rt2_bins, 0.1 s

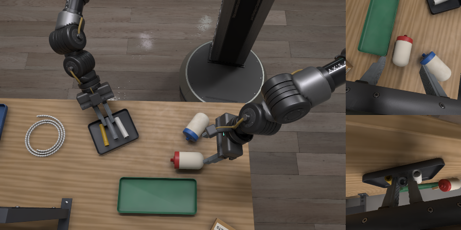R 583 -443 28, 60 44 -67, -59 81 0, 18. L 645 -102 141, 21 -45 -87, -98 -15 -15, 70. Camera 828 -168 903, -33 -6 -94, -18 98 0

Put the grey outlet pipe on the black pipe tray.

0 128 128 126 128 128 128 221 128 128 128 128 128 128 92
